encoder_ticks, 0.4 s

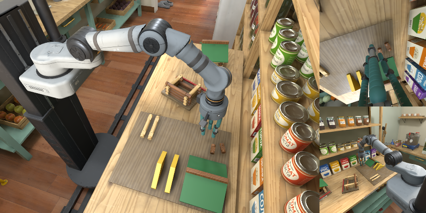R joints -14 16 66 59 -16 58 -135, 725 21 83, 9 -1 -100, 88 46 7, 35. Torso joints 844. Base. Camera 668 -496 814, -20 61 -76, 95 30 -1
1887,2229,2803,2720,1869,2708,514,35,844,0,0,2048

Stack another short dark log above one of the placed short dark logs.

1966,2166,2913,2545,1856,2767,446,35,844,0,0,2048
